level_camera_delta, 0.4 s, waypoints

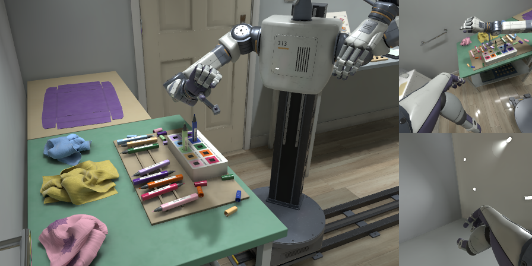R 21 317 872, -8 -2 -100, 60 -80 -3, 16, tips 15 25 124, 15 69 125, 6 43 74, -10 40 66, -21 39 60. L 434 294 1011, 0 98 21, 79 -13 59, 96, tips 15 12 123, 21 -106 124, 4 -106 125, -13 -107 122, -28 -104 102. Base. Camera 1456, 0 45 89, 100 0 0

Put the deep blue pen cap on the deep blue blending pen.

R565599444557502525499t500500500i500500499m500500500r500500500l500500499 L500500500500500500500 B500500500
